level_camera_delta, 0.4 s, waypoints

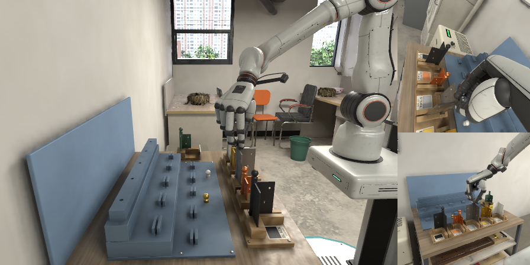R 129 246 715, -3 100 -5, -54 -5 -84, 1, tips 22 50 176, 34 72 178, 9 73 176, -14 61 80, -31 59 72. Base. Camera 359, 0 29 96, 100 0 0

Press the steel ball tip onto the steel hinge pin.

R501499500500500500506t500497500i500503500m500503500r499500500l501500500 B500500500
